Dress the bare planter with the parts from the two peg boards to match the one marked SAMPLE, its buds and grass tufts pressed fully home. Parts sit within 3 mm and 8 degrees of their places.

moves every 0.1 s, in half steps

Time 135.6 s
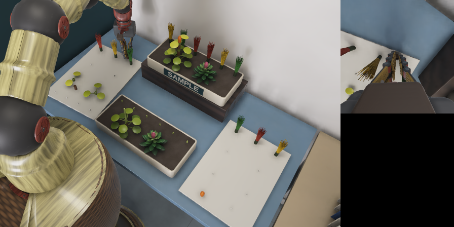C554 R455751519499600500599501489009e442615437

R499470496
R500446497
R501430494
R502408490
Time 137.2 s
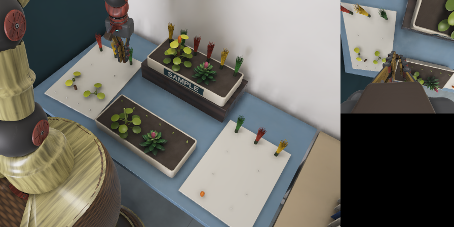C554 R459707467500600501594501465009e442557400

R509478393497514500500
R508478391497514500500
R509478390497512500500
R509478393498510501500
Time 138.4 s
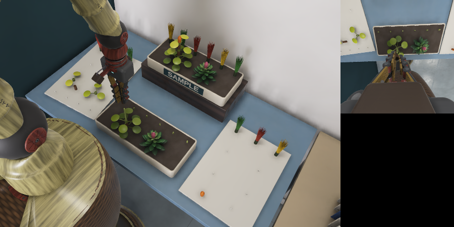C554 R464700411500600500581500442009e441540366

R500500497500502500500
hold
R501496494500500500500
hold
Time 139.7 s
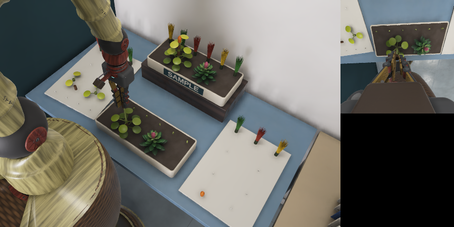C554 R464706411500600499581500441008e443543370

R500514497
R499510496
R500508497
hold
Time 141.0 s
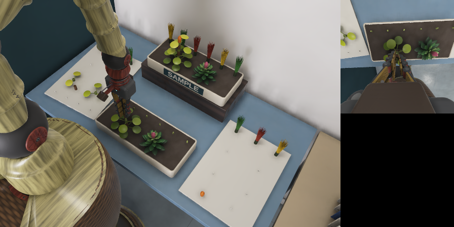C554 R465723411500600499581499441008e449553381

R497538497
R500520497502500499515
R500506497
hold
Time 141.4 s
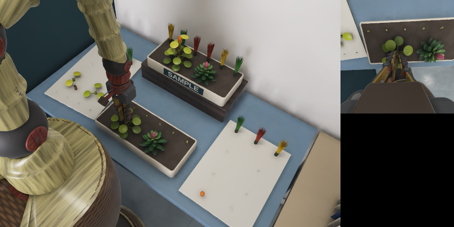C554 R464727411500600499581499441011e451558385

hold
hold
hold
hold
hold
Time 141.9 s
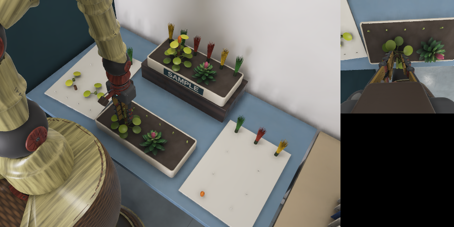C554 R464727411500600499581499441024e451558385

R500484497
R500468497
R500442497e477466459
R497422497e469454443
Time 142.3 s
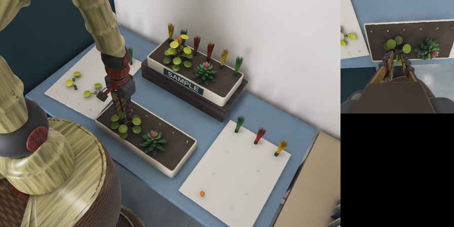C554 R464719411501600500581499441024e448553380

R494410505
R487414516498500501540
R472448538498502501540
R455486559498502501540
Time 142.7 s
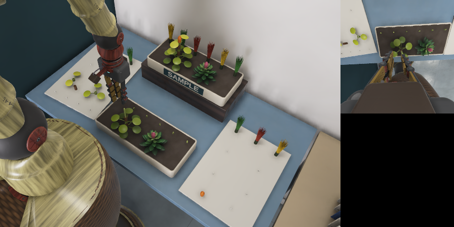C554 R459705417501600500580499440025e441543371

R445522569498502501540
R445544572501504502540
R444556568501504502540
R446560564504502502540
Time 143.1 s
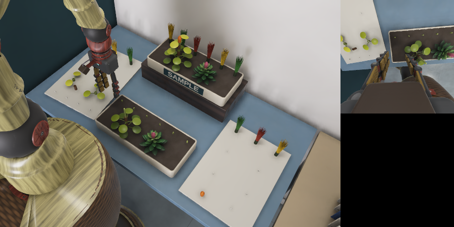C554 R448715433501600498579498439056e437551385

R446564561504502502540
R446564561503502500539
R448564563503502500500
R449566564
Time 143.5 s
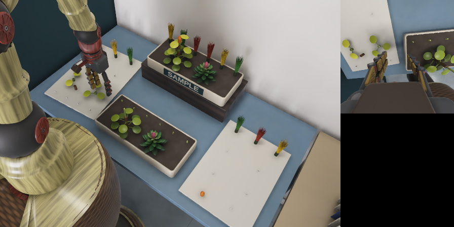C554 R436729447501600499578498437064e432564401

R449568561503502503500
R452564559
R461556547504502502500
R471544534
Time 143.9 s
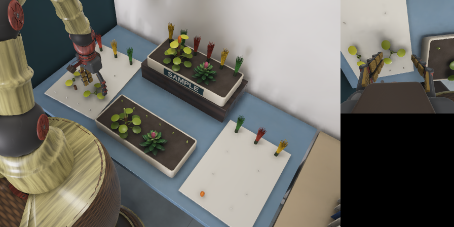C554 R427743459500600499577499436093e426578413

R484530515
R494516502503502500500
R499506498
hold
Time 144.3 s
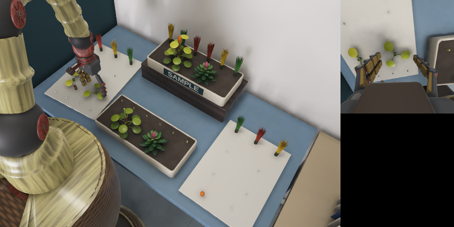C554 R425747460500600500576500436100e425582415

hold
hold
R503504497
R505512496
R503522495
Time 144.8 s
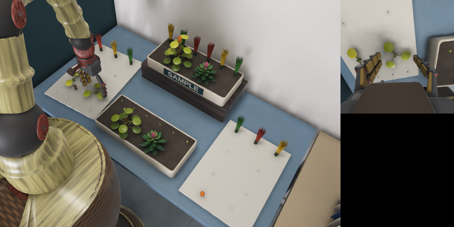C554 R425748460500600500577500436100e425584416

R502526496500502500500
R500520497
R500510497
hold
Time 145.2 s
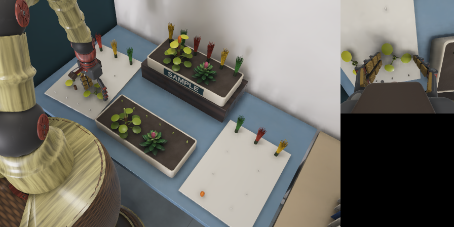C554 R426753460500600500576500435100e425588418

R500498497
hold
R500496497501500502480
R502496499
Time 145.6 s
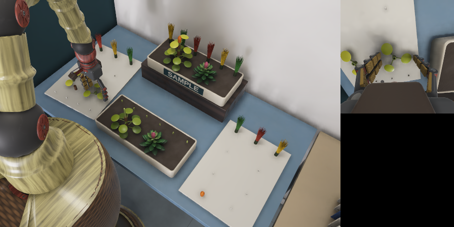C554 R426754460500600500576500435100e425588418

R500496497500500500500
hold
R500496497
hold
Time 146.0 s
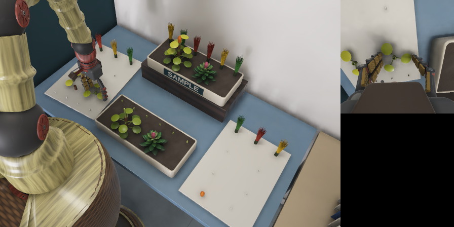C554 R426753460500600500576500435089e425588418

hold
hold
hold
R499498498500500500495
hold
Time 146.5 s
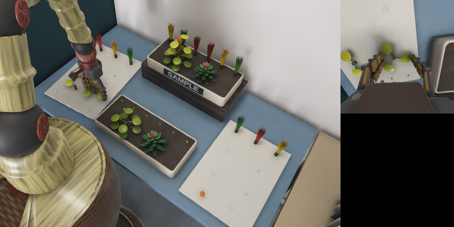C554 R426753460500600500576500435084e426588418

hold
hold
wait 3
R500486497
R500472497
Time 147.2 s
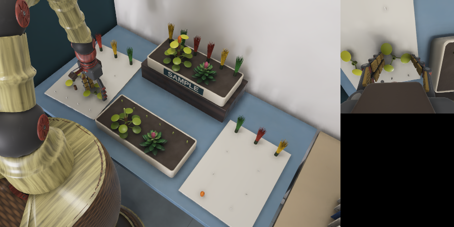C554 R426753460500600500576500435083e425587418

R503448495
R508430488
R518414475500498500500
R528408462500496500500
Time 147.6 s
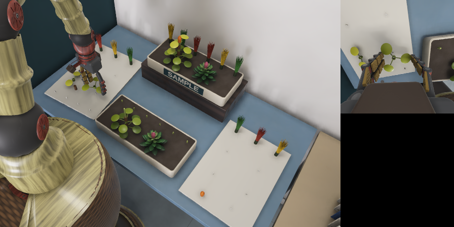C554 R428739458500600501576501436083e427575411

R541412449498492501500
R548422438497490500500
R553434432497490500500
R556440427497490500500
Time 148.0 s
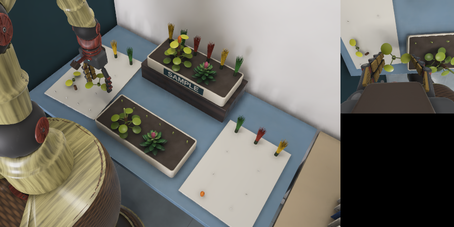C554 R438722446499600501581501441083e432560397

R560446424497490500500
R561448423497490497500
R563452422497490497500
R561452420499492498500
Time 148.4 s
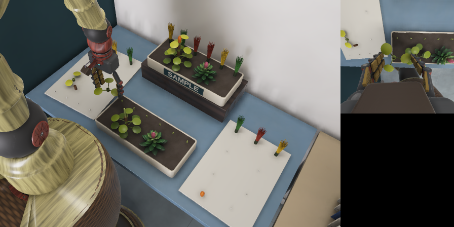C554 R451711430499600501585501447083e438549382

R561454420497492500500
R561458423496492498500
R553468435497490497500
R541480449499490498500
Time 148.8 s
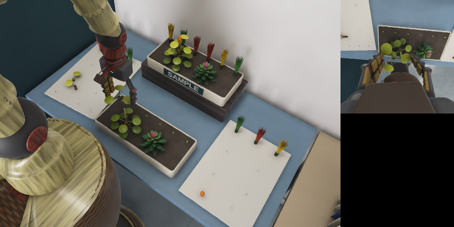C554 R463703414499600501588501453083e442542369

R523494468
R509504485497496500500
R503506495
hold
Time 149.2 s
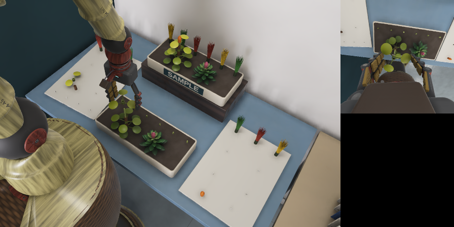C554 R467703410499600500590501456083e443542367

hold
hold
hold
hold
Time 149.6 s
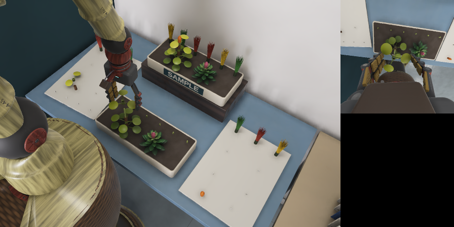C554 R467703410499600500590501456083e443542367

hold
hold
hold
R500506497
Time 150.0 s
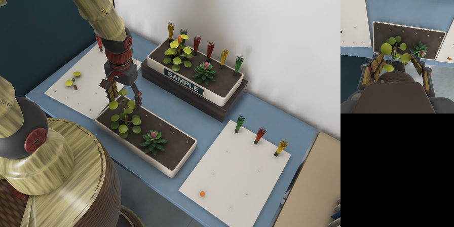C554 R467703410499600500590501456083e443542367

R500516497502500499500
R500524497
R500524497
R500520497
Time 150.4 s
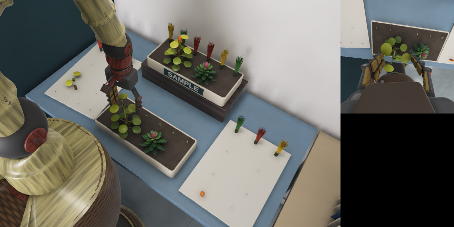C554 R467709410500600500590500456083e445545371

R500514497
R500510497
R500506497
R500502497
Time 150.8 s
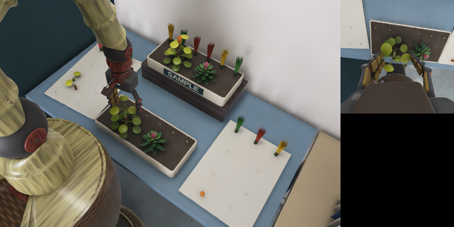C554 R467712410500600500590500456083e446547373

hold
R500498497
hold
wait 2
R500508497
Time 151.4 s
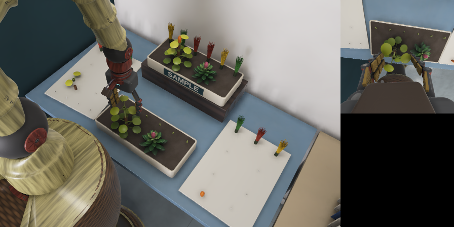C554 R467712410500600500590500456083e446547373

R500522497
R500540497
R500550500
R499542498
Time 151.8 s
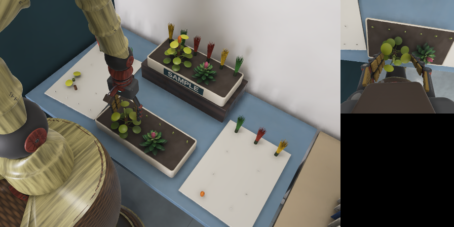C554 R467722410500600500590500456083e450553379

R499526498502500499515
R500510497
R500500497500500500500
hold
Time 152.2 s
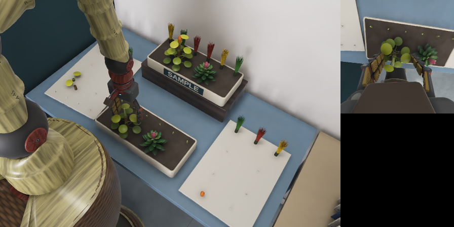C554 R467724410500600500590500456084e451556381

hold
hold
hold
hold
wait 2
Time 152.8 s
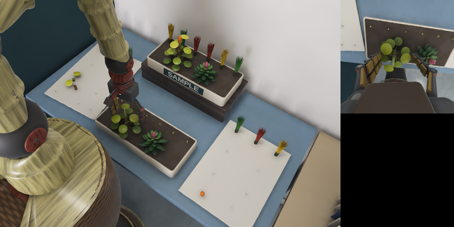C554 R467724410500600500590500456099e451556381

R500486497
R499468498
R497444500e477464465
R496426501500500500460e467458452
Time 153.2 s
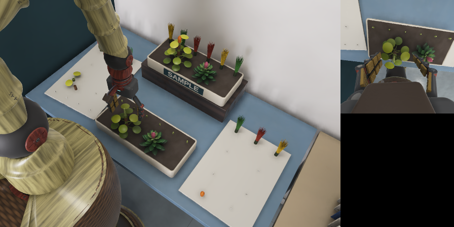C554 R466718411500600500590500456099e448551377

R486430508500498500460
R477448519500492500460
R472470525498480501500
R470484529498470501500
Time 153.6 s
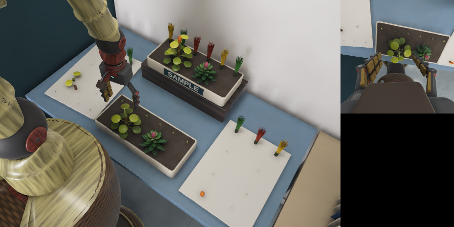C554 R462706414501600500593499463094e441544371

R465496533500466500460
R456502535501464502460
R450510537501462502460
R447518543501462502460
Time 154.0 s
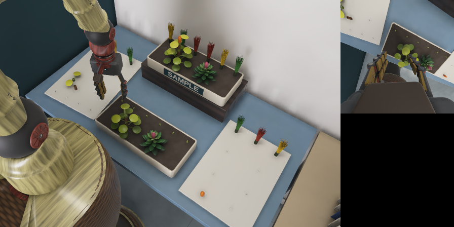C554 R453707423501600500599499490061e437546376

R442528549501464502463
R437534553501464502500
R439534552501464502500
R443534548501464502500
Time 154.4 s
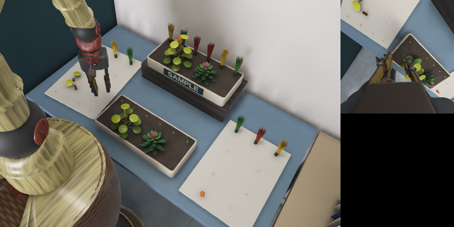C554 R439715434501600500599499517027e432552387

R447534545501464502500
R447534545503464503500
R443534548503466503500
R440536550501466502500
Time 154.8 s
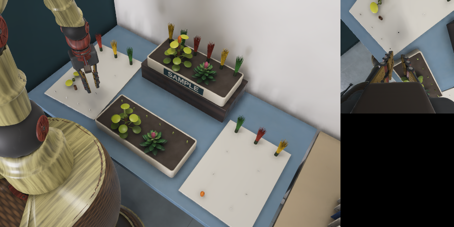C554 R427723445501600500590499543024e426560398

R436540554501468502500
R431544558501470502500
R433546557501468502500
R437544556503466503500
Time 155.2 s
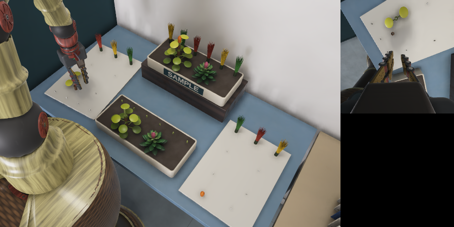C554 R412733458501600499577500564024e417571409

R446538548503464503500
R456532538503462500500
R467526526503462500500
R478522518503466503500
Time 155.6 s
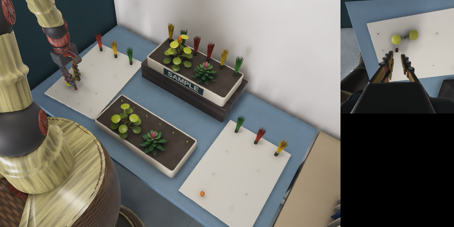C554 R402741467501600500556500583024e410580415

R489516509501478502500
R497510503501492502500
R499504498
hold
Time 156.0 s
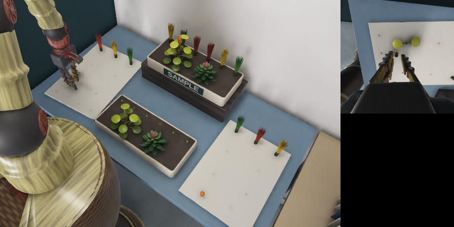C554 R400744468500600500548500588024e410583417

R500496497500500500500
hold
hold
R499504496
R501512494
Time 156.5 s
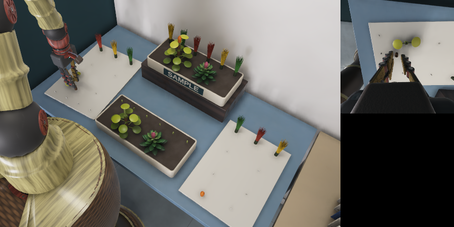C554 R400745468500600500548500588024e410584417

R501520494
R502522496
R501518494
R500510497
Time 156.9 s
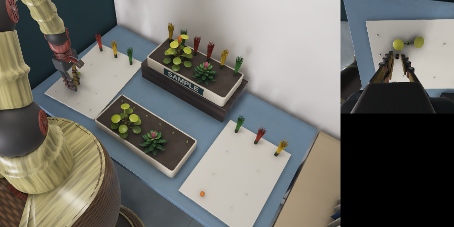C554 R401750468500600499548501588024e409588419

hold
hold
R500496497500500500476
hold
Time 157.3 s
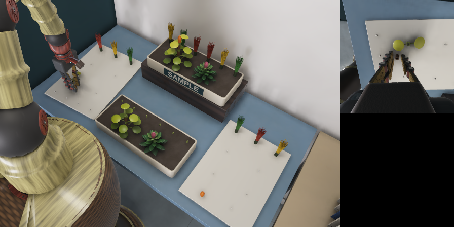C554 R400751468500600499548500588024e409588419

hold
hold
hold
hold
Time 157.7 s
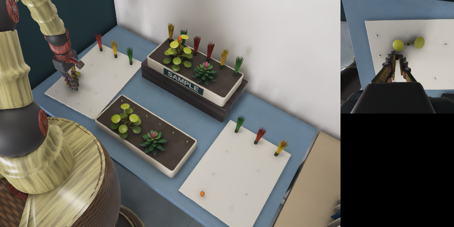C554 R400751468500600499548501588010e409589419

hold
hold
hold
hold
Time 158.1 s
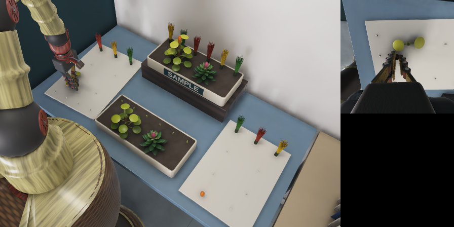C554 R400751468500600499548501588009e409589419

R500484497
R502470496
R511450488500504500500
R522436477500512500500
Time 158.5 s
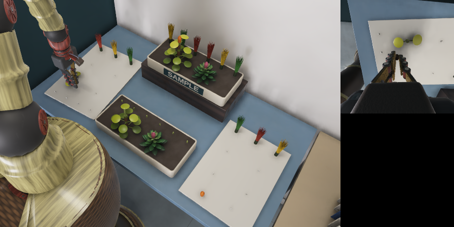C554 R402743466500600500550500587009e410584417

R541428462500520500500
R557428447500526500500
R566434439500526500500
R571440435497524500500
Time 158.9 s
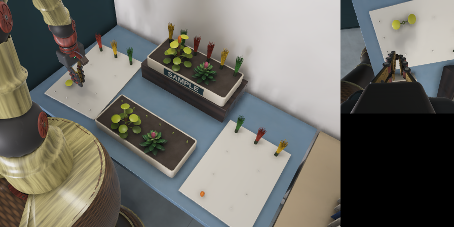C554 R415729455499600501565500576009e418569407

R573446434497520500500
R573448434499520498500
R573448431497522497500
R575448430497524497500e539458443
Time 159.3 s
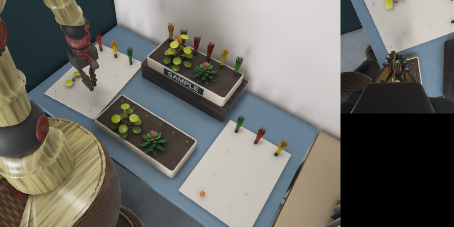C554 R431718441499600501576500565009e427557394

R576450432499524498500e537464440
R576452432497522500500
R576452432497520500500
R576452432497520497500
